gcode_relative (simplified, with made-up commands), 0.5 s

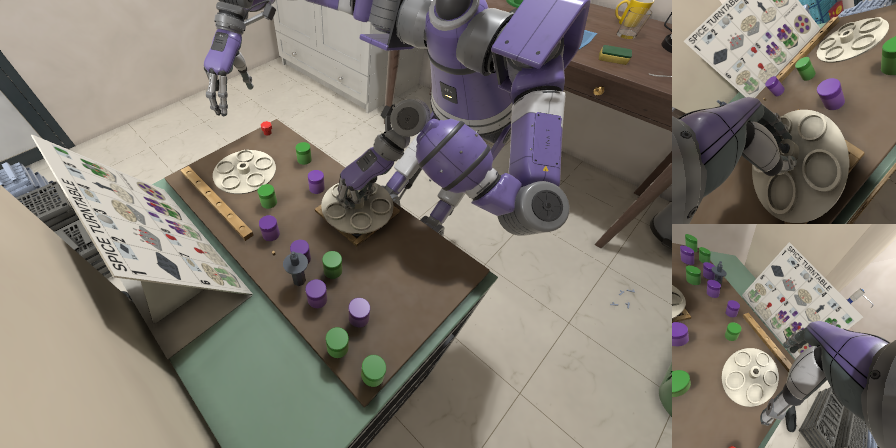R 522 -287 204, 0 0 -100, 93 37 0, 96, tips 15 -12 123, 24 106 124, 7 106 125, -10 41 66. L 455 61 64, 0 1 -100, -95 32 0, 23, tips 15 -27 124, 24 -65 125, 6 -65 125, -11 -43 56. Base. Camera 845 431 652, -41 -47 -79, -73 68 -3

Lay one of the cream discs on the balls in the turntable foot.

T1 G91 G1 X19.0 Y49.4 Z-7.7 A0.0 B0.0 C2.0 S68.0
T1 M100 (thumb) -0.4 18.0 1.5
T1 M100 (index) -0.2 -20.3 1.6
T1 M100 (middle) 0.0 -17.0 0.4
T2 G91 G1 X-0.1 Y-0.1 Z1.2 A0.0 B0.0 C-0.3 S26.4
T2 M100 (thumb) -1.2 17.3 5.1
T2 M100 (index) 1.7 -11.2 3.0
T2 M100 (middle) 0.2 -8.6 2.8
